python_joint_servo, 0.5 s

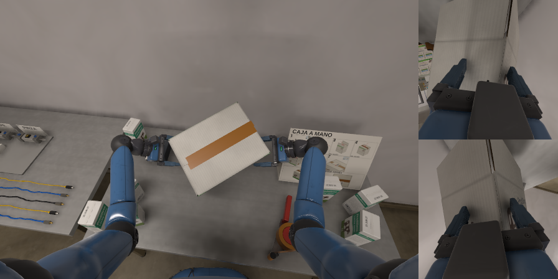R joints 21 20 80 60 -99 67, 578 -201 291, 24 83 -51, -91 1 -41, 94. L joints 13 18 83 60 -94 71, 580 132 291, 21 -83 -51, 91 -2 41, 94. Torso joints 836. Base. Head 0 52. Camera 106 1 975, 62 0 -78, 0 -100 0
right.servo_j([0.366, 0.343, 1.388, 1.052, -1.725, 1.175])
right.gripper.move(0.094)
left.servo_j([0.222, 0.308, 1.441, 1.039, -1.638, 1.243])
left.gripper.move(0.094)
torso.move(0.836)
base.move(0.000, 0.000, 0.000)
head.move(0.001, 0.900)

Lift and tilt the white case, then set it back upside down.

right.servo_j([0.341, 0.299, 1.351, 1.391, -1.612, 0.564])
left.servo_j([0.334, 0.295, 1.357, 1.388, -1.603, 0.572])
